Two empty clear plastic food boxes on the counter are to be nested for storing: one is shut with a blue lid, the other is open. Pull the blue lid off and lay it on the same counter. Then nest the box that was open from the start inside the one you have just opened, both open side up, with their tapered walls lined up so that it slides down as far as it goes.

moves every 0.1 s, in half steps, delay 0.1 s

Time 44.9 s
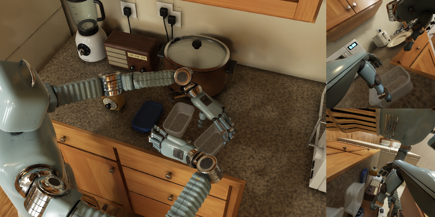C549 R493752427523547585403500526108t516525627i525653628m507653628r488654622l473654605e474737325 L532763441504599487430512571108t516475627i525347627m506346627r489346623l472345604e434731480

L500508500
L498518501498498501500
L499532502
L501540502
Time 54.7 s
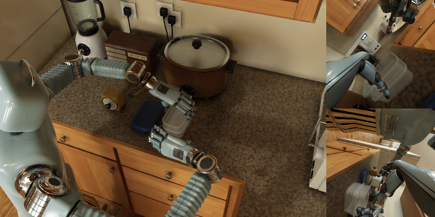C549 R493752427523547585403500526108t516525627i525653628m507653628r488654622l473654605e474737325 L499767470518598508415511552093t516467628i525356627m507359628r489355622l473361606e391735512

L500492500t500512497i500489500m500486499r500491500l499484497
L499488498t501510498m500491500r499494500l498485494
L499482498t501502499i500498500m500498500l500496499
L498466501t500498500i500501500l501501501
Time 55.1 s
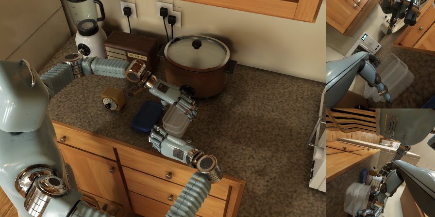C549 R493752427523547585403500526108t516525627i525653628m507653628r488654622l473654605e474737325 L499765469518598508415511552108t516479626i525345627m507346627r489346622l472344603e391734512

L498450501
L491430505t500498500
L482418511
L466424520
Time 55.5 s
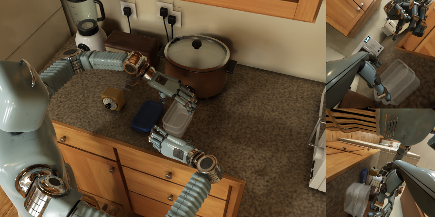C549 R493752427523547585403500526108t516525627i525653628m507653628r488654622l473654605e474737325 L498752470518598508415511552108t516474627i525346627m507346627r488346622l472345604e391729513

L455438525
L459458524
L470476519
L486490510
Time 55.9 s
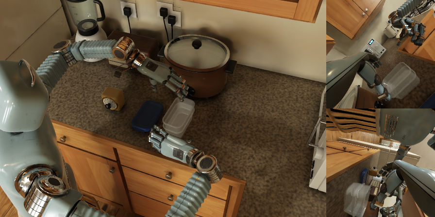C549 R493752427523547585403500526108t516525627i525653628m507653628r488654622l473654605e474737325 L489740476518598508415511552108t516475626i525346627m507346627r488346622l473345604e383720517

hold
hold
hold
hold
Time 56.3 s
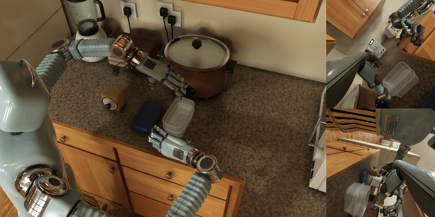C549 R493752427523547585403500526108t516525627i525653628m507653628r488654622l473654605e474737325 L489740476518598508415511552108t516475626i525346627m507346627r488346622l473345604e382720517

hold
hold
hold
hold
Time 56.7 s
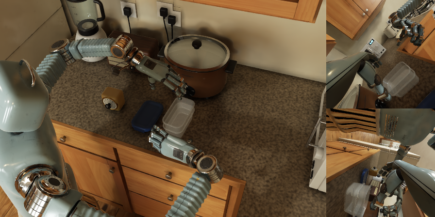C549 R493752427523547585403500526108t516525627i525653628m507653628r488654622l473654605e474737325 L489740476518598508415511552108t516475626i525346627m507346627r488346622l473345604e382720517

done
